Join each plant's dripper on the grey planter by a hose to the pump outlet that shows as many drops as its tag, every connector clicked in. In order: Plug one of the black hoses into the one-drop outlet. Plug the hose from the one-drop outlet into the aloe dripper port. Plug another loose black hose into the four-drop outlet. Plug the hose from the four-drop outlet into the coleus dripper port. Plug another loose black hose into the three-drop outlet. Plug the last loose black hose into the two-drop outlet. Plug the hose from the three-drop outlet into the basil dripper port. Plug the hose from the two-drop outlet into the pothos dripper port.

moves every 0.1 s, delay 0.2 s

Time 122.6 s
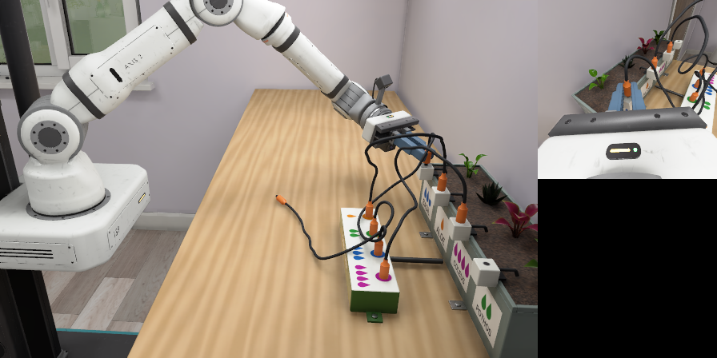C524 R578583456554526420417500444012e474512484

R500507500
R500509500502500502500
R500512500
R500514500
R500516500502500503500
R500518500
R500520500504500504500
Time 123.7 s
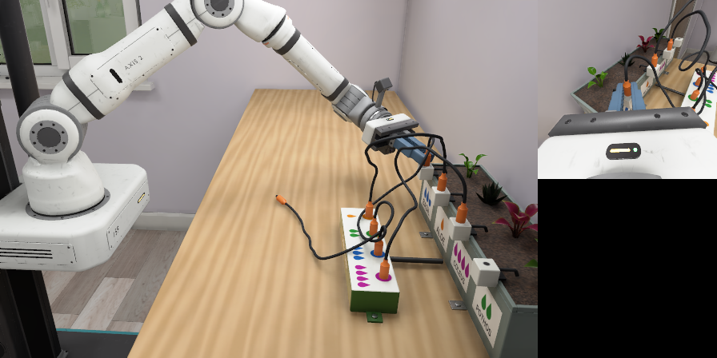C524 R578585456554526420417501444012e475513484

R500529501
R503503500500500501500
hold
hold
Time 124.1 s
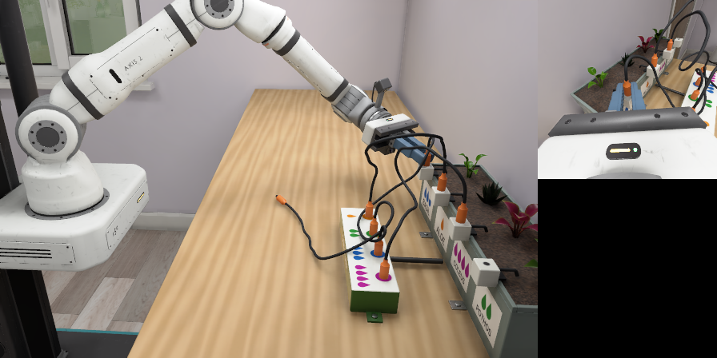C524 R578585456554525420417501445012e475514484

hold
hold
hold
R502500500
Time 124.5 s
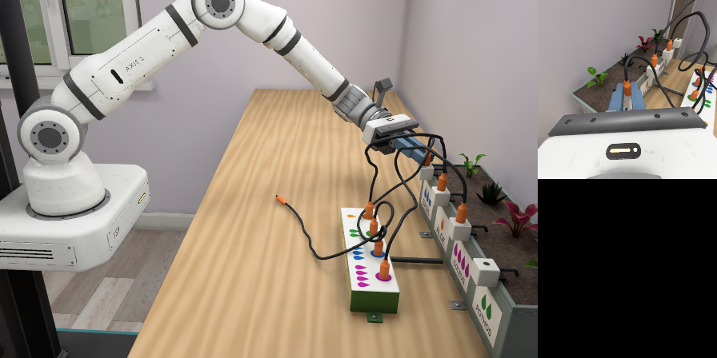C524 R579585456553526419416500445012e475514484

R502497500
R502496500
hold
hold
R501497500500499499528
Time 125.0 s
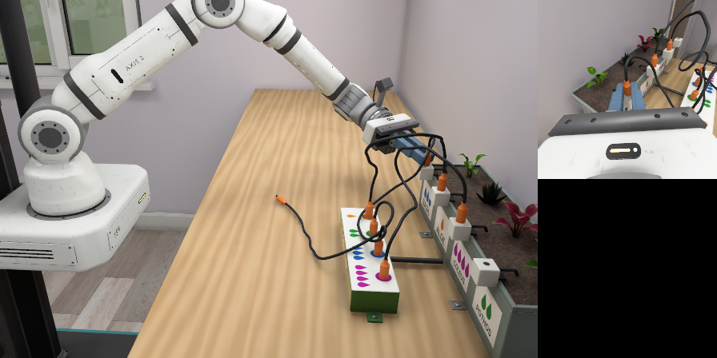C524 R579585456553527420416500445012e475513484

R500498500
hold
R499499501
R497499503
R494497507
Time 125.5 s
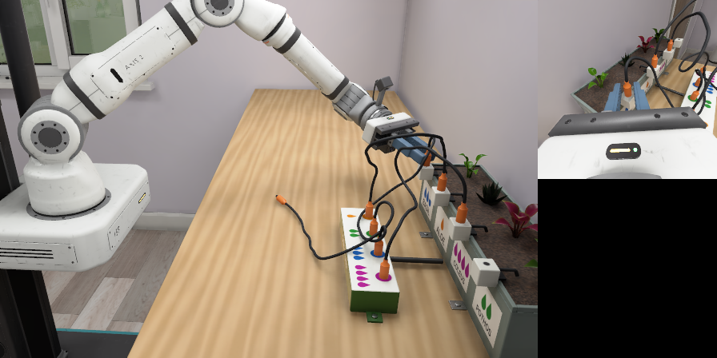C524 R579584456554527420417500444030e474512484

R488494513502500501500
R482493517505501503500
R476495517510501506500
R475498516514501508500
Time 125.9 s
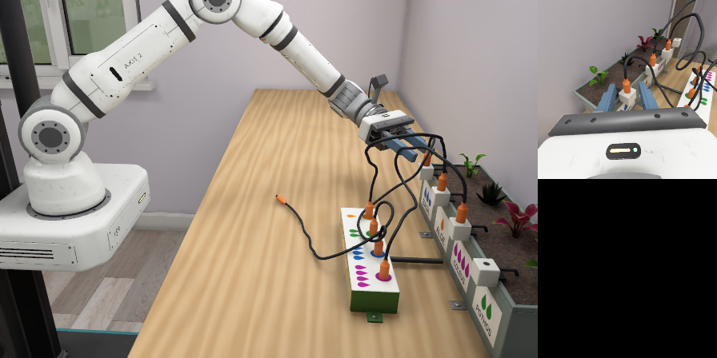C524 R575583460553529421417501444040e471508486

R472500515516501509500
R470502513516501510500
R468504511516500510500
R467506510517500510500
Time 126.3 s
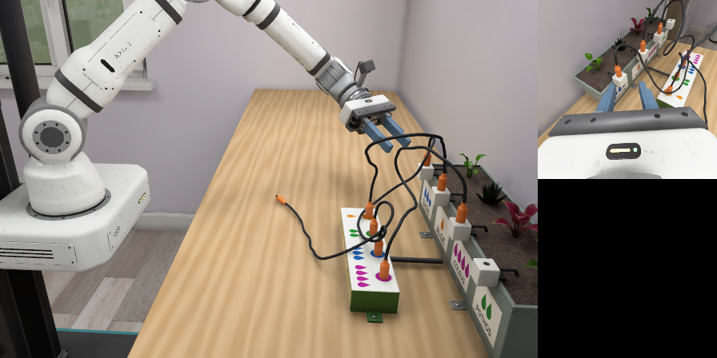C524 R563582467548551428416502446040e461497485

R466507508517501511500
R466509506517501511500
R465511505517501510500
R464512505516501510500
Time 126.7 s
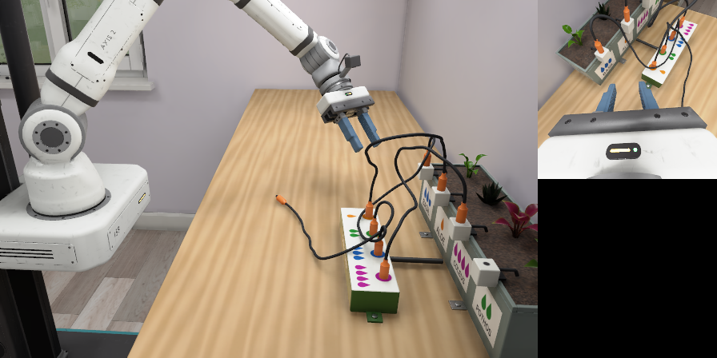C524 R549585471538574444416502446040e451489480

R465513504516501510500
R466514503517501511500
R467515503517501511500
R469517502516501510500
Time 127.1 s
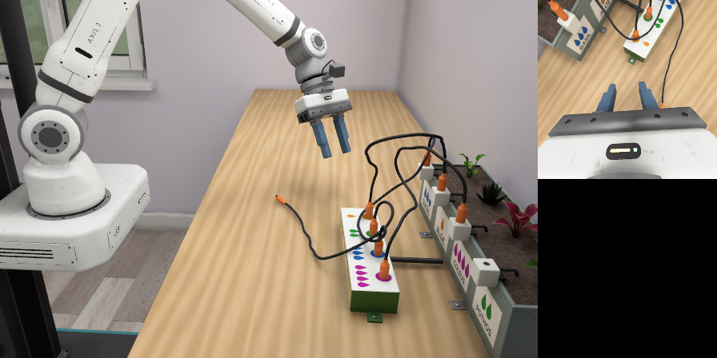C524 R533590473525590464415503448040e444483475

R471518502516501510500
R472518502517501510500
R475518502517501510500
R478519502517500510500
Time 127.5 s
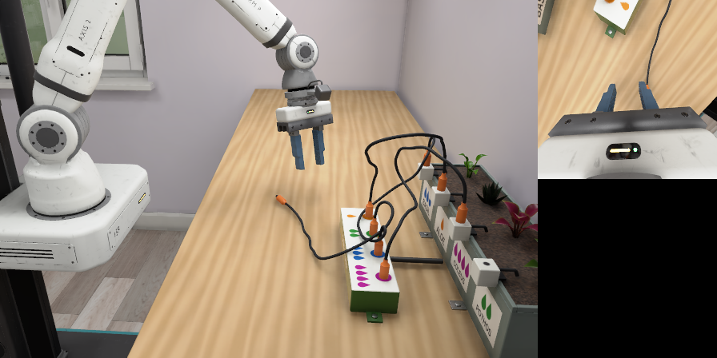C524 R520598474510599487414502450040e441481470

R482519501516500510500
R485519501515501510500
R489518502513501508500
R493517501510500506500
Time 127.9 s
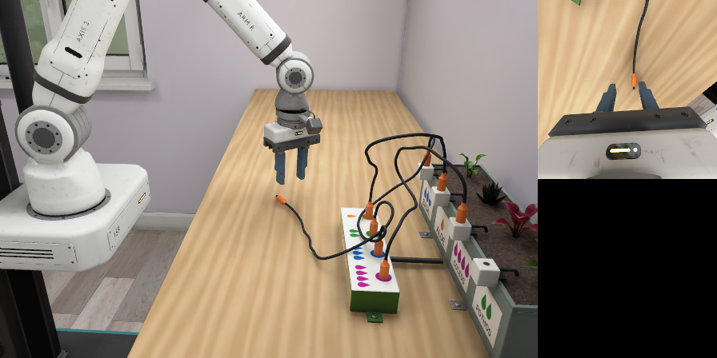C524 R511606474496599511413502451040e447484464

R495514501506500503500
R498510500503500501500
R499505500
R500502500
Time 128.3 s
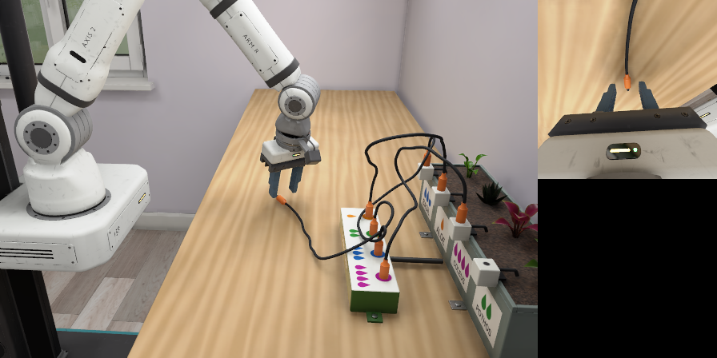C524 R508613475488596524413501452040e452487462

hold
hold
R500500500500500501492
R500502501500501501500
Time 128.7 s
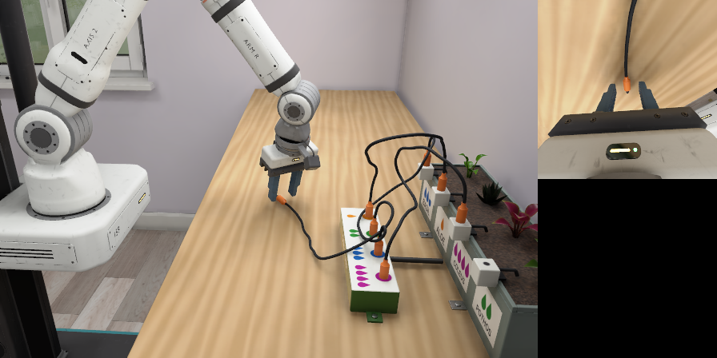C524 R508614475488596524413502451040e452488462

R500504501499503501500
R499505501
R499505501500502500500
R500505501
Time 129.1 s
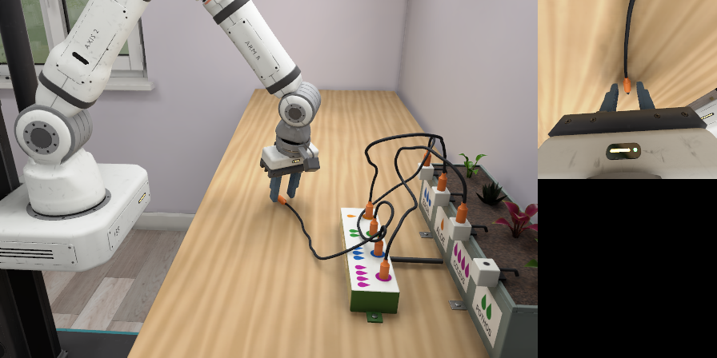C524 R508616475487596524411500454032e453489462

R500504500
R500503500
R500503500
R500503500
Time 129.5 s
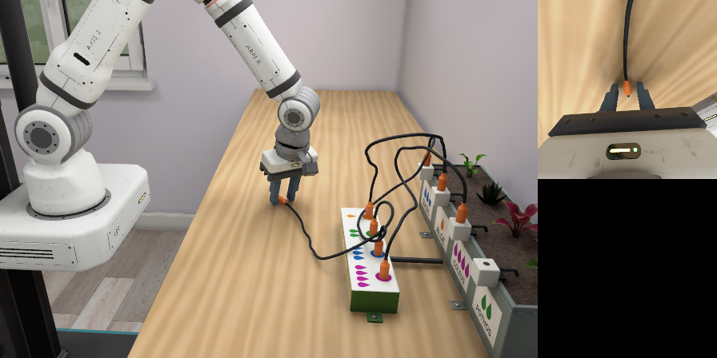C524 R508617475488596524411500455032e455489462

R500503500
R500500500
hold
hold
hold
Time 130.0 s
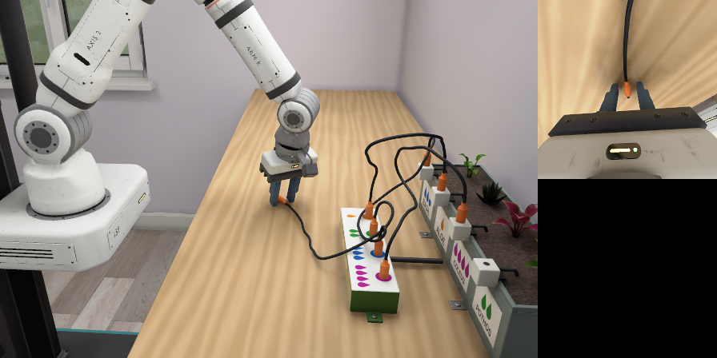C524 R508618475488596524411500455032e455490462

hold
hold
R500500500500500501468
hold
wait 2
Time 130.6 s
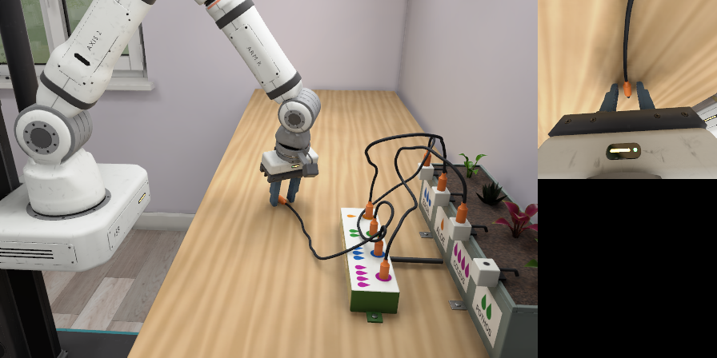C524 R508618475487596524411499455032e455490462

hold
hold
R499500500
hold
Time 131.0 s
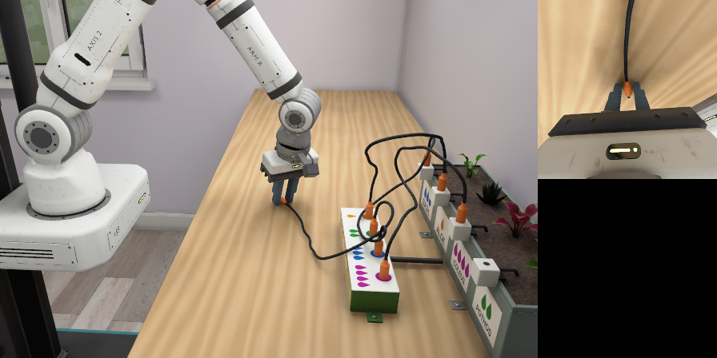C524 R508618475487596524411500455014e455490462

hold
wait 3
R499495500500501500500
R499490499500503501500
R497487497501505504500
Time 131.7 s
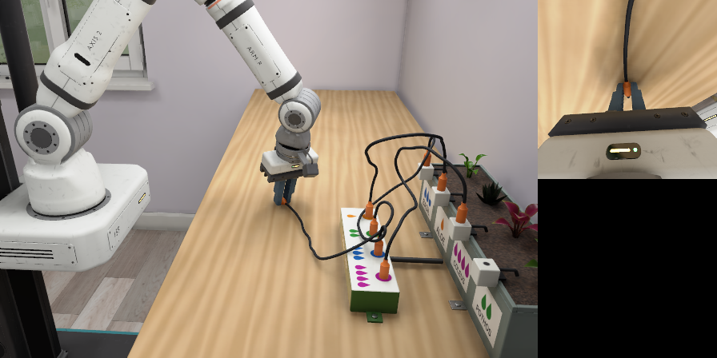C524 R508618475487596524411499455012e454489462

R496485495502508507500
R496485494502512509500
R495486493502515510500
R495487492503516512500
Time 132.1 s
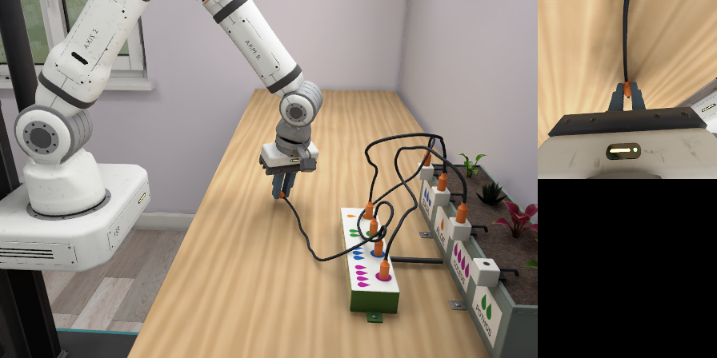C524 R507612474483595527407494464012e452488460

R495487490504516513500
R495488489504517513500
R496488489503517512500
R496488488503517513500
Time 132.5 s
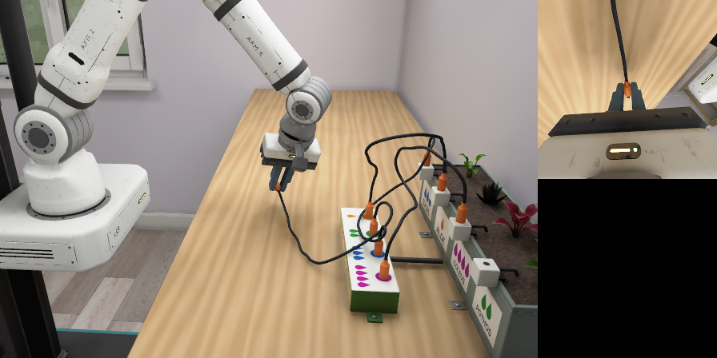C524 R504606470474589537403478487012e453488455

R496488486504516513500
R497488485504516513500
R498488484504516513500
R499489483504516513500
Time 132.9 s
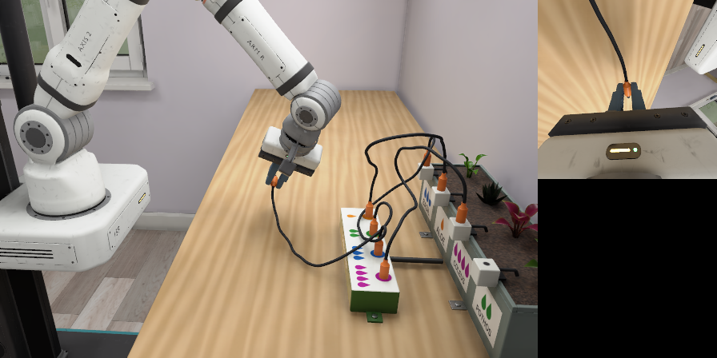C524 R503601464469581549409459510012e454490449

R499489482504516513500
R500489482504516513500
R501489481505516513500
R503490480505516513500
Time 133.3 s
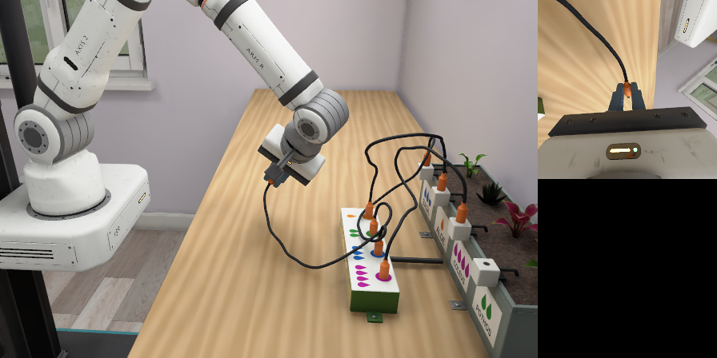C524 R502596456468572562424442528012e455492442

R503489480505516513500
R504490479505516514500
R506490478505516514500
R507491477505515513500
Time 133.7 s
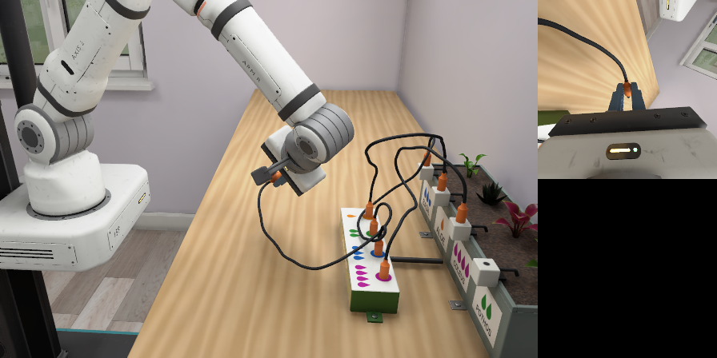C524 R503591447471561574446426539012e456496433

R507491477505515513500
R509491477505515514500
R510491477506515514500
R511491476506515513500
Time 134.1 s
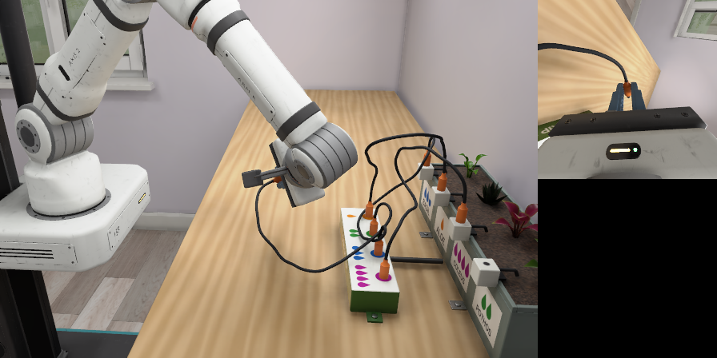C524 R506587437479549584472414543012e456501425

R512491475506516513500
R513492476506516514500
R515493476506515514500
R516493475506515513500
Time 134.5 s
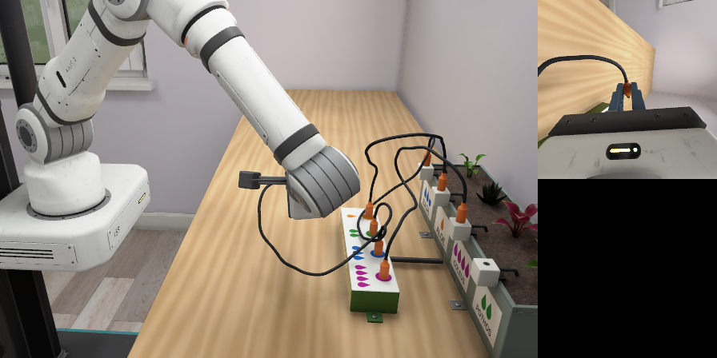C524 R511584427491538592501408538012e456506416

R516493475506515513500
R517493476507515514500
R519494476507515514500
R519494475507515514500
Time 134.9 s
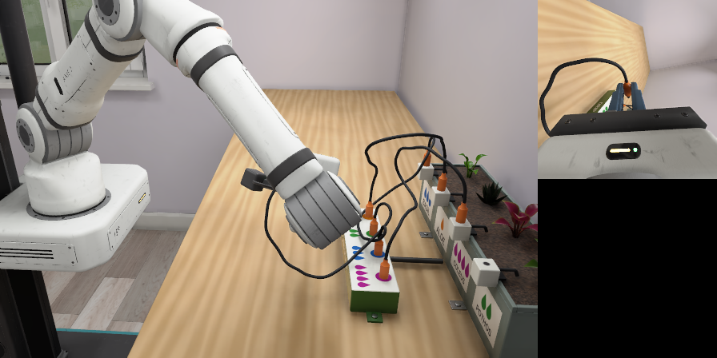C524 R518581416505529596528408527012e456512409

R519494475507515514500
R521494476507514513500
R522495477507514513500
R523495477507515514500
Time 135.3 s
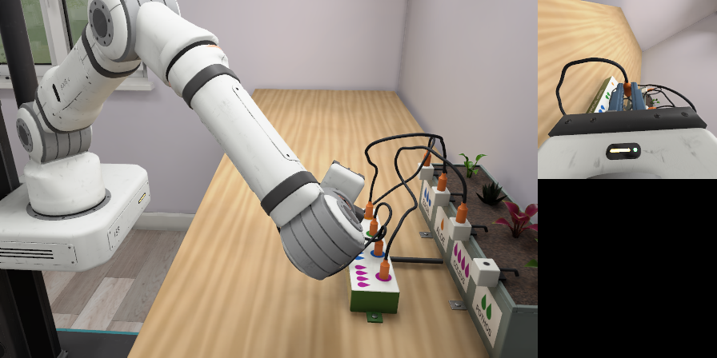C524 R527578405521522595551414508012e456518404

R523496477508515514500
R524497478508515514500
R524497478508514514500
R524496479508514514500
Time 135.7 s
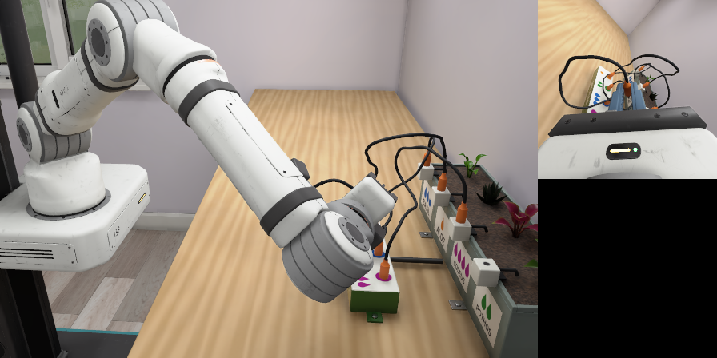C524 R537576395538517591567427486012e457523400

R524498480508514514500
R525498481508514514500
R525499482508514514500
R524500483508514514500
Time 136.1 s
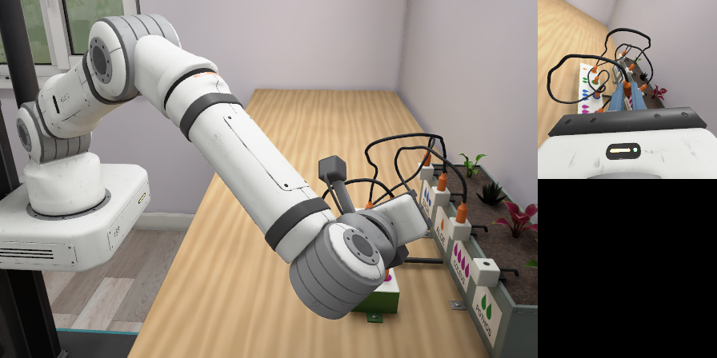C524 R547575385553516583575446463012e458527398

R523500485508514514500
R522500486509514514500
R521501487509514514500
R520502489508513513500
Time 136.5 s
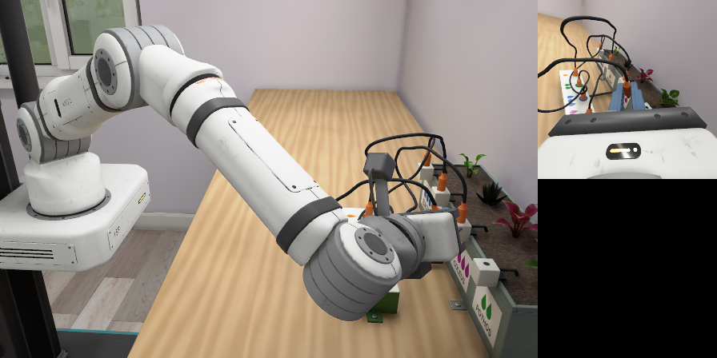C524 R558575378565519573575468442012e459529398

R519503491508512512500
R517504492507511511500
R514504494505508509500
R511505497503505506500
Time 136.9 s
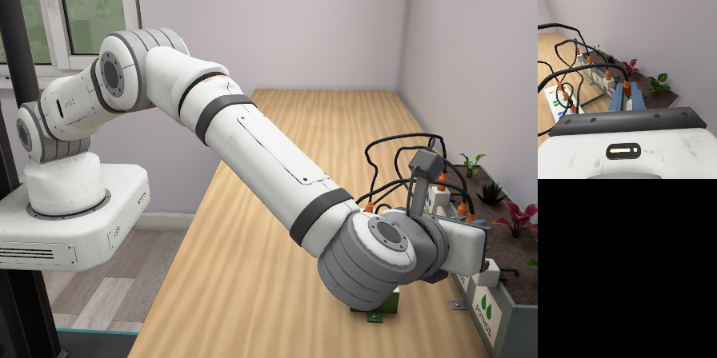C524 R567576374574524563566491425012e461530399

R508505499502503503500
R503503500501502501500
R500501500
hold
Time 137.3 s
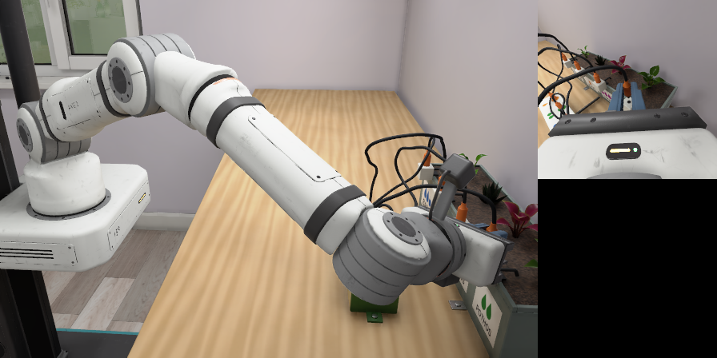C524 R571578372576527558561499421012e462532399

hold
R500501500
R500503500
R500504500
R500505500
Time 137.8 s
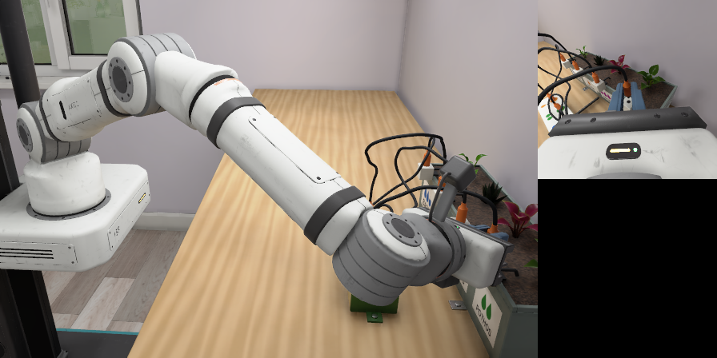C524 R571579372577527558560499420012e462532399

R500505500
R500505500
R500504500
R500505500
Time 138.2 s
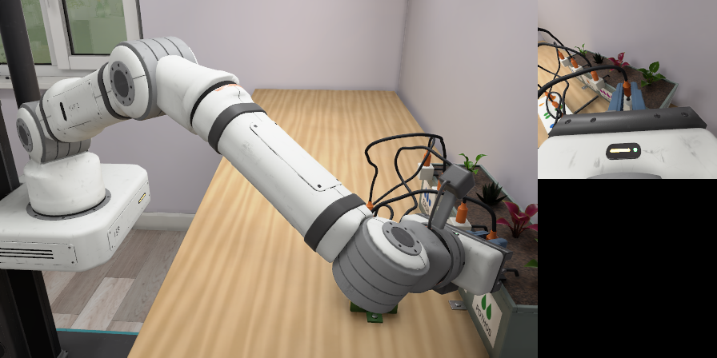C524 R571581372577527558560499420012e463533399

R500505500500500501500
R500506500
R500508500
R500508500499500501500
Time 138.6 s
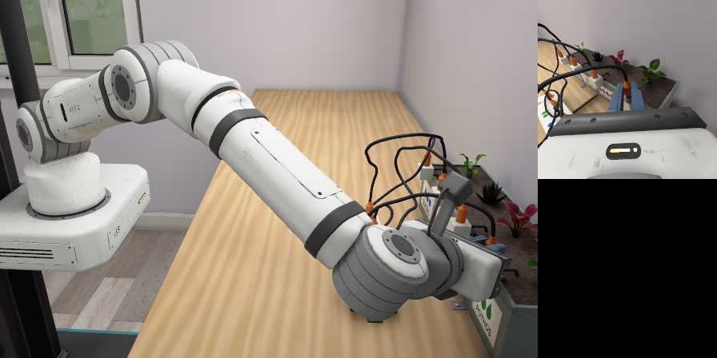C524 R571583372577527558561499420012e463534398

hold
hold
R500507499
R500509499
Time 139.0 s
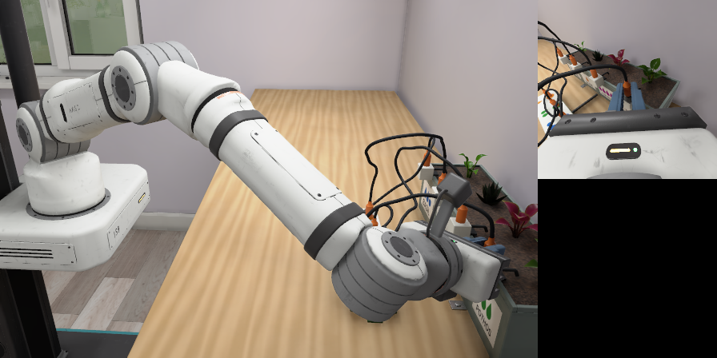C524 R571583373577527558561499421012e463534398

R500512499499500503500
R500513499
R500515499
R500518499499501503500
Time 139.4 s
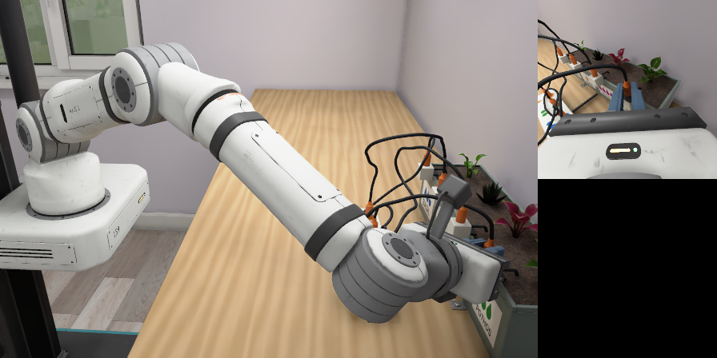C524 R571584373576527558561498421012e463535398

R500520499498500504500
R500522500498500505500
R500524499
R500526499498500506500
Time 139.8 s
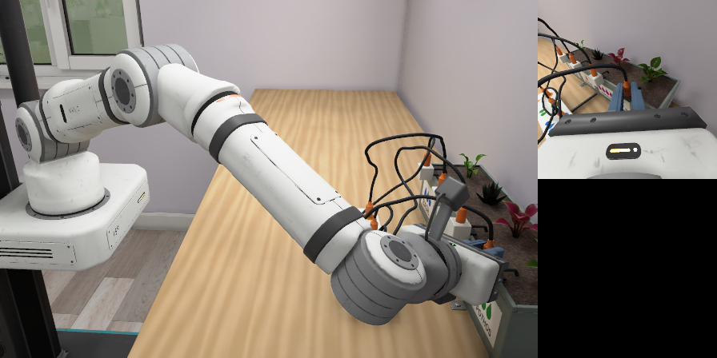C524 R571584373577527558561498421012e463535398

R500527499
R500528499
R500530499
R503503498500500501500
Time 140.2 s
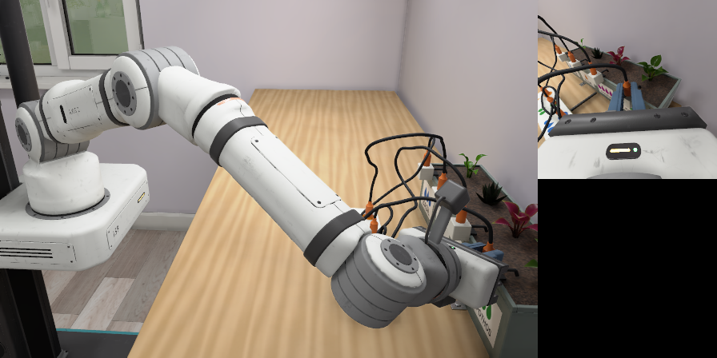C524 R571585373577527558561497421012e464536398

hold
hold
hold
hold
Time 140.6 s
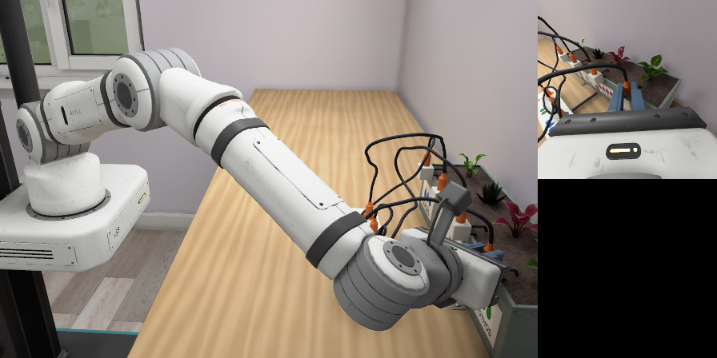C524 R571585373576527559562499421012e463536398

hold
R502499499
R501496499
R501495499
hold
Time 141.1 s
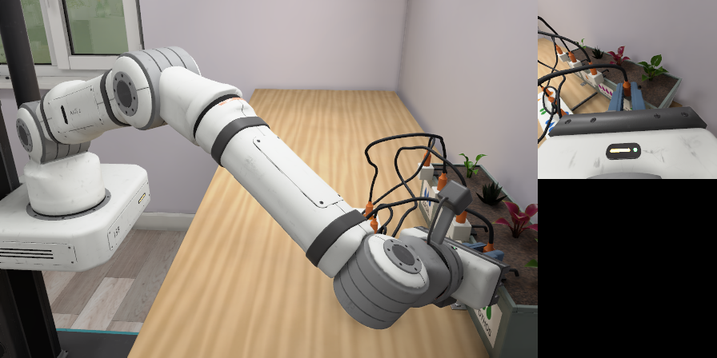C524 R571585373576528559561499421012e463535398

hold
R501496499500501498528
R500497500
hold
R499499499500500499533
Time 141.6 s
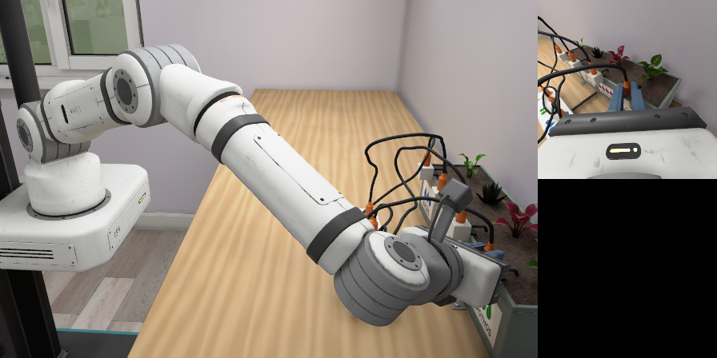C524 R571585373576528558561498421013e463535398

R497500497
R493498494
R485494490
R478491484
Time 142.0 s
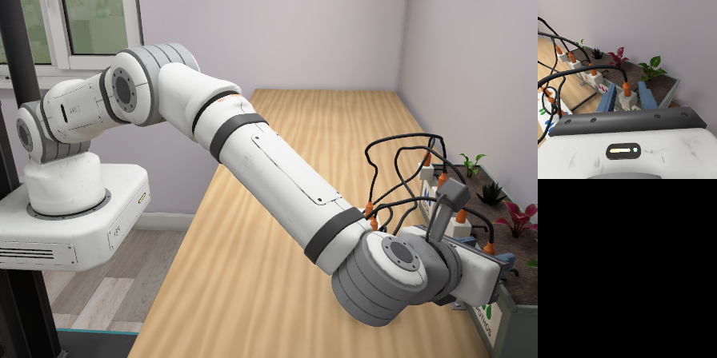C524 R570584372577527558561498421048e462534398

R471488478
R465486473
R463485471
R463485473
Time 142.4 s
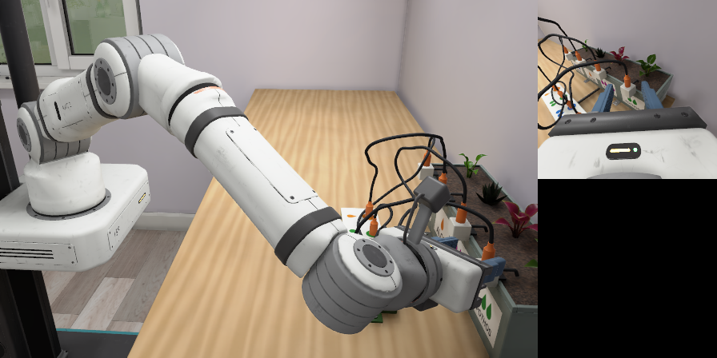C524 R560580364577527558561498421050e455530394

R469488477
R476490482
R484492488
R490495493
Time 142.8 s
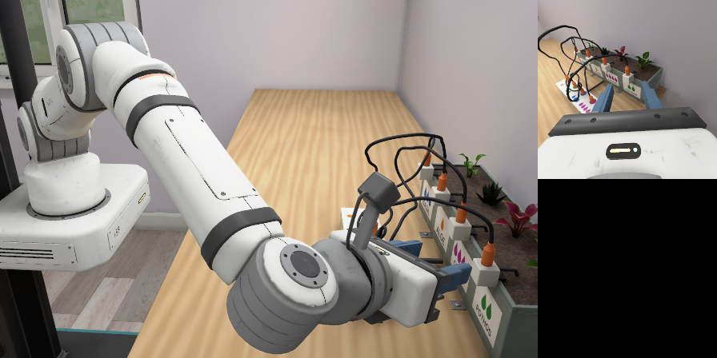C524 R545574353577527558561498421050e448527389

R496498497
R499500499
hold
hold
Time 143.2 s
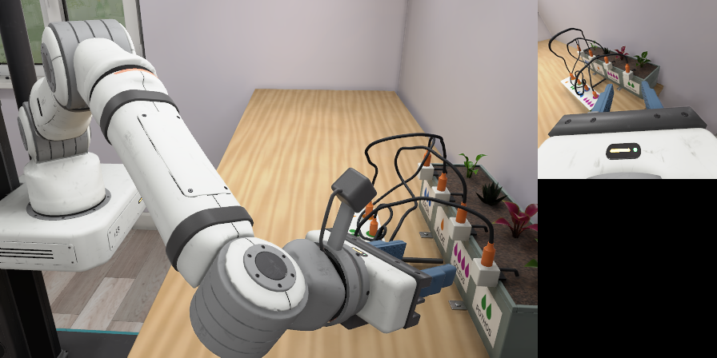C524 R541572350577527558561498421050e446526389

hold
hold
hold
hold
